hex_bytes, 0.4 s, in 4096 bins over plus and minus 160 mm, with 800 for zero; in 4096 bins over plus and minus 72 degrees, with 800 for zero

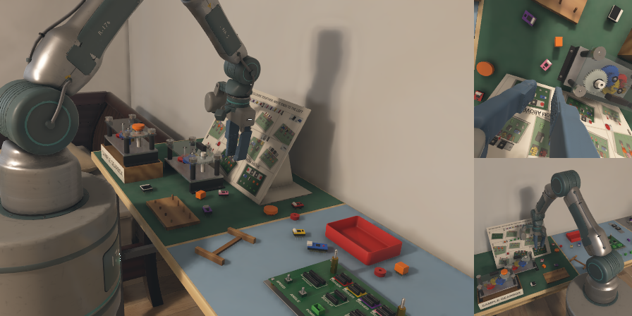R 6 437 1228, -7 99 10, -56 -12 82, 30. Base. Camera 1363, 2 35 94, 100 -5 0

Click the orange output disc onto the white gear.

7792938D285281A612AA5800800800
